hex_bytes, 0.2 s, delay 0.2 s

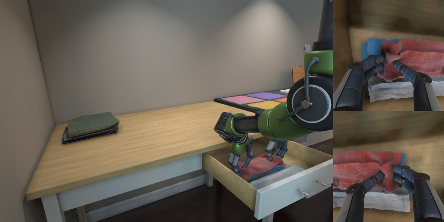R 466 446 762, -14 99 1, 91 12 39, 16, tips 0 -17 144, 12 16 146, -12 16 146. L 291 446 686, 9 99 12, 91 -13 39, 16, tips 0 18 144, 12 -15 146, -12 -16 146. Base. Camera 1184, -1 26 97, 100 5 0

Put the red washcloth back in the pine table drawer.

8057B97FB8787D580ED8D8007F17FF80081580880080F80780785E80F7947D17F2D758008008008007EA8008007E5801800800800
